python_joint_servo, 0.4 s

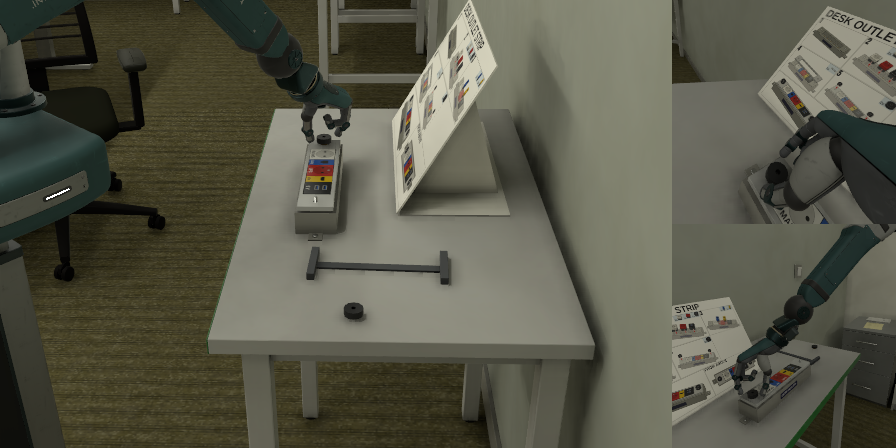R joints -91 62 75 2 30, 12 722 921, -30 12 -95, 37 93 0, 26, tips 15 18 124, 15 75 125, 7 44 74. Torso joints 739. Base. Camera 1037 -332 1536, -60 64 -48, 73 68 -2
arm.servo_j([-1.596, 1.087, 1.307, 0.031, 0.517])
arm.gripper.move(0.026)
arm.move_thumb(0.015, 0.018, 0.124)
arm.move_index(0.015, 0.075, 0.125)
arm.move_middle(0.007, 0.044, 0.074)
torso.move(0.739)
base.move(0.000, 0.000, 0.000)

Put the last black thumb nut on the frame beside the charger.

arm.servo_j([-1.587, 1.050, 1.372, -0.023, 0.520])
arm.move_thumb(0.015, 0.019, 0.124)
